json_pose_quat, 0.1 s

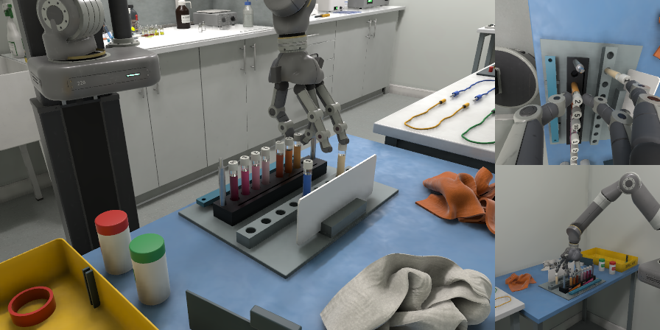R 534 312 118, 12 1 -99, 98 18 12, 16, tips 0 -21 176, 30 95 177, 0 18 178, -30 95 177. Camera 1157 -250 435, -75 51 -42, 57 82 -2
{"arm": {"position": [0.534, 0.312, 0.118], "rotation": [0.043, 0.640, 0.766, 0.042], "gripper": 0.016, "thumb": [0.000, -0.021, 0.176], "index": [0.030, 0.095, 0.177], "middle": [0.000, 0.018, 0.178], "ring": [-0.030, 0.095, 0.177]}}

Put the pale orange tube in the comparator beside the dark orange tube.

{"arm": {"position": [0.534, 0.312, 0.123], "gripper": 0.022, "thumb": [0.000, -0.025, 0.176], "middle": [0.000, 0.021, 0.178]}}
